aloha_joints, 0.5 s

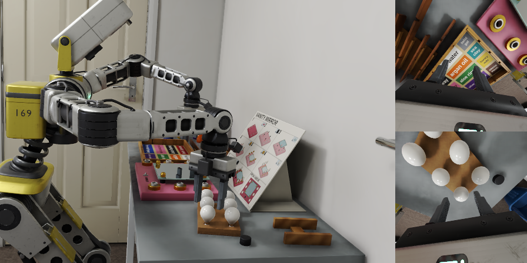R joints 87 70 -86 93 -90 92 -22, 444 -402 80, 0 0 -100, 71 -71 0, 58. L joints 117 39 -122 87 -68 78 -22, 499 229 122, 0 0 -100, -88 -47 0, 58. Torso joints 311. Base. Camera 205 -1303 430, 21 96 -18, 98 -19 8
[2.044, 0.676, -2.134, 1.519, -1.185, 1.358, -0.386, 0.53, 1.526, 1.221, -1.497, 1.616, -1.579, 1.603, -0.391, 0.53, 0.311, 0.000, 0.000, 0.000]

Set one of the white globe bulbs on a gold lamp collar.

[2.044, 0.676, -2.134, 1.519, -1.185, 1.358, -0.386, 0.53, 1.476, 1.221, -1.513, 1.617, -1.600, 1.540, -0.389, 0.53, 0.311, 0.000, 0.000, 0.000]
